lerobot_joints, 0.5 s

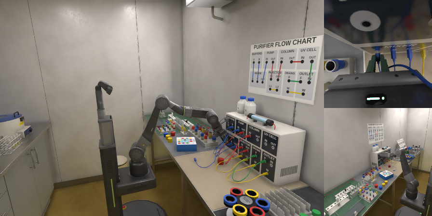R joints 16 36 63 10 53 -20, 684 -220 94, 50 0 -87, -1 -100 0, 13. Torso joints 306. Base. Camera -119 -1366 683, 27 94 -23, 96 -28 -4
{"j1.pos": 16.5, "j2.pos": 35.7, "j3.pos": 63.3, "j4.pos": 9.9, "j5.pos": 52.6, "j6.pos": -19.9, "grip.pos": 12, "t1.pos": 306.4, "forward.pos": 0.0, "left.pos": 0.0, "turn_left.pos": 0.0}

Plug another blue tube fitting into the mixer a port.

{"j1.pos": 16.3, "j2.pos": 36.9, "j3.pos": 61.9, "j4.pos": 10.9, "j5.pos": 50.4, "j6.pos": -20.3, "grip.pos": 0, "t1.pos": 306.4, "forward.pos": 0.2, "left.pos": 0.0, "turn_left.pos": 0.0}
